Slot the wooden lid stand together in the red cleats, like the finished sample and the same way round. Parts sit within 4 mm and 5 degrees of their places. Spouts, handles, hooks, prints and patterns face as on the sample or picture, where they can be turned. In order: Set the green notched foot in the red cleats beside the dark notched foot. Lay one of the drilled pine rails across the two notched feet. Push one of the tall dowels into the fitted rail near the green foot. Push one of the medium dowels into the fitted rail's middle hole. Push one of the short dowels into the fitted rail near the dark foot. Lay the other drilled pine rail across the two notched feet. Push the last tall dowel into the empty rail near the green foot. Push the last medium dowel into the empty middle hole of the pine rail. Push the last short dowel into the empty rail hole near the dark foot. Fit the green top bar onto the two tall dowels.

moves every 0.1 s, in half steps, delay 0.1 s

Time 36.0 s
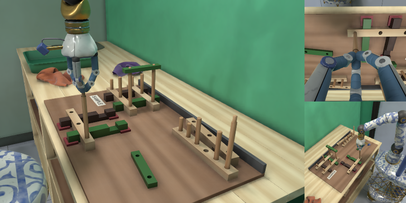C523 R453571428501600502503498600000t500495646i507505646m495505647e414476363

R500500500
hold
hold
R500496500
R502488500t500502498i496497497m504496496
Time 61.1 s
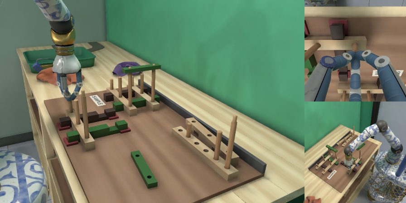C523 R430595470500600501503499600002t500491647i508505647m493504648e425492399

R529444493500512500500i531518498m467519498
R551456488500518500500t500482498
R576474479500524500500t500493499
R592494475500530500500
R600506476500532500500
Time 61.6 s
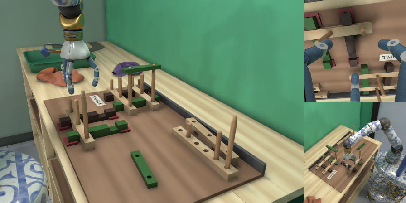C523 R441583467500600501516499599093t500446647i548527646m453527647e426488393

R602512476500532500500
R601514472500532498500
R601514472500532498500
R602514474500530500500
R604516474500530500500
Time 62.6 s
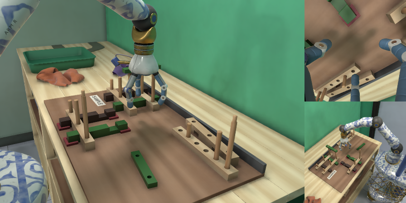C523 R497590453500600501569500572095t500445647i548528646m452528646e447499395

R600514474500532498500
R602516474500530498500
R600518474502530498500
R588524478502528498500
R568528482500522498500
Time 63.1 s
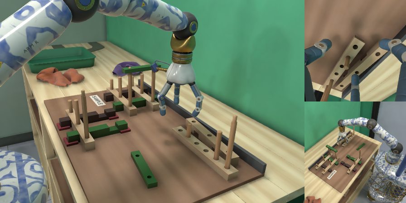C523 R524594446500600500588500548095t500445647i549528646m452528646e462514396

R543534489500514498500
R522534495500508498500
R508522499
hold
hold
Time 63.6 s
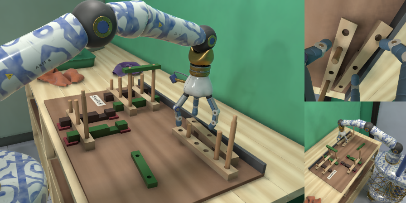C523 R535602443500600500593500537095t500445647i548528646m452528646e469525397

hold
R498512500
R498526500
R498528500
R498522500
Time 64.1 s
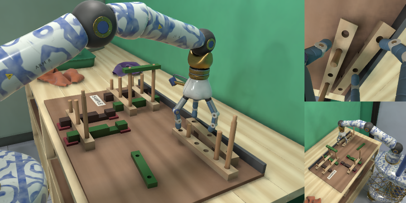C523 R535605443501600500593499537095t500445647i548528646m452528646e469526398

R491512509502498500500
R482504520500496500500
R475500531500494500500
R470500538500494500500
R466500540500494500500i501500501
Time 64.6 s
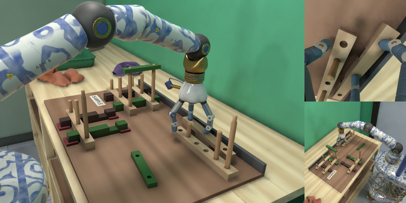C523 R531608447500600501592499540095t500445647i548528646m452528646e468526400

R466500540500494500500
R468500540500494500500
R468500540500494500500
R466500540
R468500538500496500500
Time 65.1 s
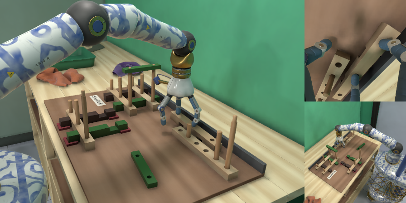C523 R522608458501600501589499545095t500445647i548528647m452528646e463526405

R474500533500494500500
R479500527
R488500514500498502500
hold
Ri501500499
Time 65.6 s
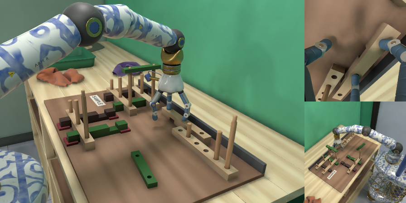C523 R516608466500600501588499548095t500445647i548528647m452528646e460527409

hold
R500498500t500502500i499499499m503498500
R500488500t500508500i494496500m508495500
R502476500t500511500i489494500m511494500
R506464497500500498500t500510500i489494500m511494500
R513456494502500498500t500511500i489494500m511494500
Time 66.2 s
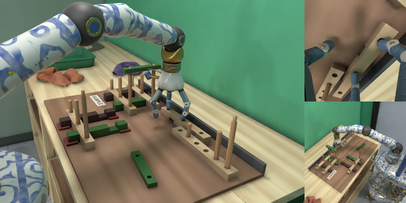C523 R516606466500600501588500548082t500451647i544525646m458524646e460527408

R532456484503500494500t500501500i499499500m501499500
R552464476505498491500t500509498i489494498m511494498
R555482475505498491500t500502500i498499500m502499500
R548500478503500494500t500505500i496498500m503498500
R529518487502500496500t500506499i493496499m507496499
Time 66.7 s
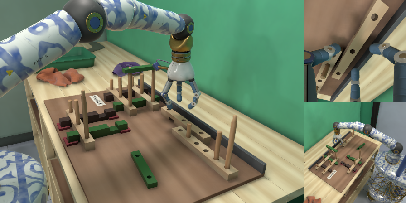C523 R526596461506600504587493549056t500463646i531518645m470518646e463525405

R513528494t500517495i479488493m521488492
R504520498t500502500i498499500m503498500
Rt500495502i506503502m493504502
Rt500491503
hold
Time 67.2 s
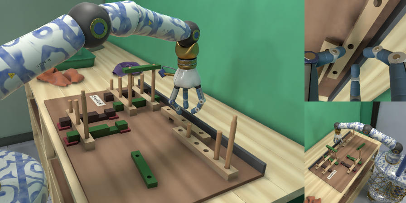C523 R530601460507600505587491549041t500469645i524514645m477513645e465527404

R500502500
R500514500
R500528500
R500538500
R498542500
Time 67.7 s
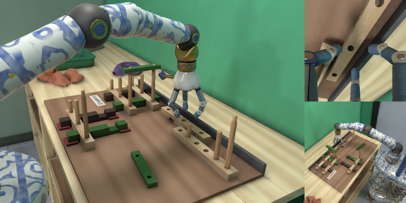C523 R530604460507600505587491548054t500465647i531517646m470518646e465528404

R498538500
R500528500
R500514498
hold
R500500500
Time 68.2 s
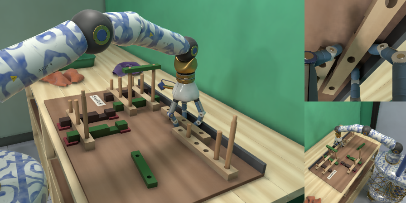C523 R530612460507600505587491548054t500465647i531517646m470518646e466531405

hold
Rt500503500i498499500m502499500
Rt500508500i493496500m507496500
Rt500512500i490495500m510494500
Rt500512500i490495500m510494500
Rt500502499i497499499m502499499
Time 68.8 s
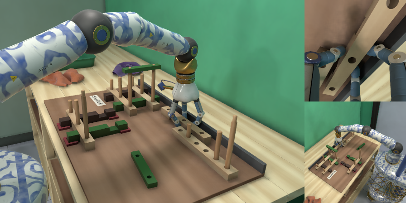C523 R530612460507600505587491548040t500472647i524514647m476514647e466531405

Rt500512494i486490492m514490492
Rt500523487i473483482m527483482
Rt500528484i469480477m531480477
R500494500t500529484i478482483m522482483
R500478500t500533482i485480488m515480488
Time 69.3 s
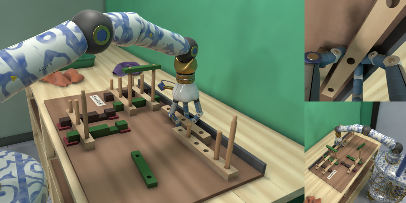C523 R530612460507600505587491548021t500474646i508512640m492512640e466531405

R500458500i486479488
R500432500t500531484m514479488
R498416498i487478486m514478486
R487424495
R475442491498500502500t500532483i488478486m513478486
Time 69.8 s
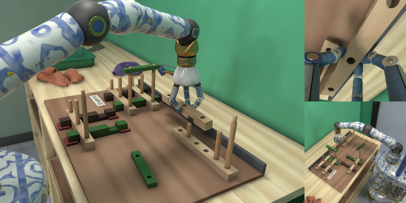C523 R529597460508600505587491548021t500473646i508512641m492512641e464526404

R448468482498500504500
R425492475498500504500i489478487m511478487
R408504469496500504500
R399508468495500507500
R398508472497500506500t500533482i490477487m510477487
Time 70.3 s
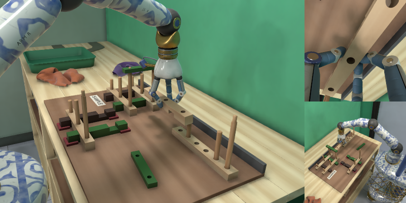C523 R511592453505600503587494549020t500473646i508512641m492512641e454507398

R397510484497500506500i491477488m509477488
R396512506495500507500
R396512526495500509500i492476489m508476489
R398510536497500508500
R402510538497500506500i493476489m507476489
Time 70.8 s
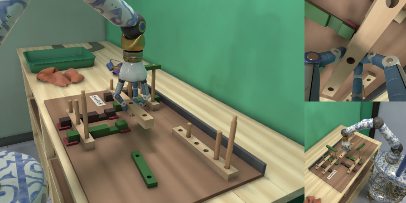C523 R483596454499600500587501549020t500473646i508511641m492511642e441496396

R413514534496500504500
R431522528498500504500t500533481i495475489m506475489
R458530519498500504500
R481532508t500534481i496475490m505475490
R492520503i497476490m503475490
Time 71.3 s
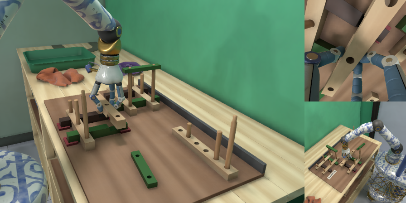C523 R465602461496600498587505549020t500472646i508510642m492510642e435497401

hold
R500500498
hold
hold
R502504502502500498500
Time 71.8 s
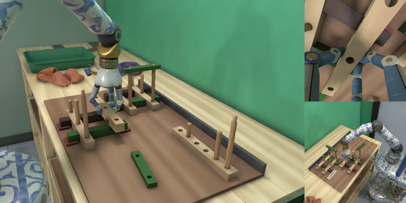C523 R464604461495600498587505549020t500472646i508510641m492510642e435498402

R502512502
R502516502500500498500
R502516500
R500514500
R500514500
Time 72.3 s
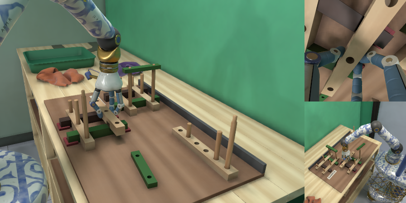C523 R464607462497600498587504548020t500472646i508510641m492510642e435499404

R500516500t500535480i498476491m502476491
R500516500
R500516498
R500518500
R500520500
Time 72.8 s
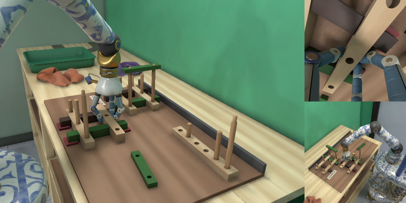C523 R465611462497600498587504549020t500472646i508510641m492510642e436500405

R500522500
R500518500
R500514498
R500510498
R500508498t500536479i499477492
Rt500534483i481484483m519484482
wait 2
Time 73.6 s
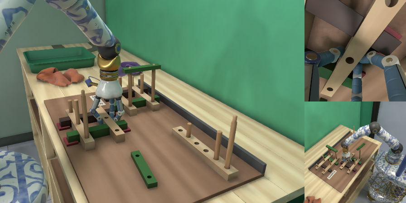C523 R464614462497600498587504549020t500472646i508510641m492510641e437502406

hold
Rt500525489i485487488m516487488
Rt500509497i495495496m506495496
Rt500499500i501500500m499500500
Rt500498500i502500501m496500501
Rt500498500i503500501m496500501
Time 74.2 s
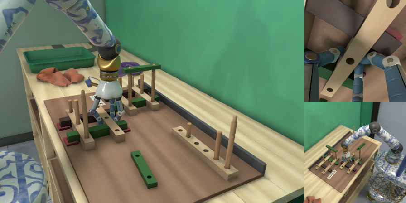C523 R464614462497600498587504549022t500470646i507512641m493512641e437502406

Rt500498500i503501501m496501501
Rt500497500i504501501m496501501
Rm496501501
Rt500499500i504501501m496501501
Rt500502500
Rt500504500i505501501m495501501
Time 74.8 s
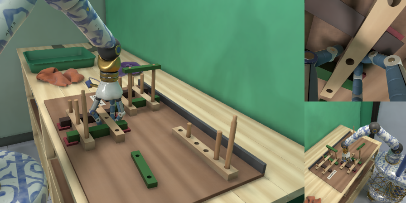C523 R465615462497600498587504549028t500467646i510513641m490513641e437502406

R500496500
R500490500
R504472498m495501501
R511456493500498500500t500502499i504501500
R533446476500492500500i499500500m501500500
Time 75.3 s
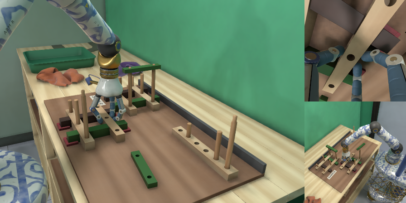C523 R465610461497600498587504549031t500469647i514513642m485514642e436501405

R557446457500486500500
R570450445500484500500t500500501i505501502m495501502
R576454441500482498500t500499500i509502503m491502503
R578458440500482498500t500498501i511502504m490502504
R582458440500482500500i508501503m492501503
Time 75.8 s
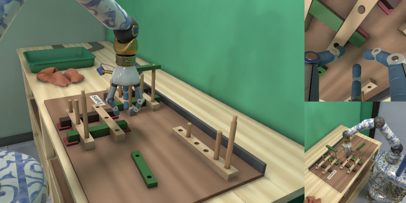C523 R482597449498600498580502560036t500470646i519515644m480515644e440494394

R581460438500482500500i505500502
R579460438502482498500i503500501
R580460440502482498500
R580460440500482500500m499500500
R580460440500482500500
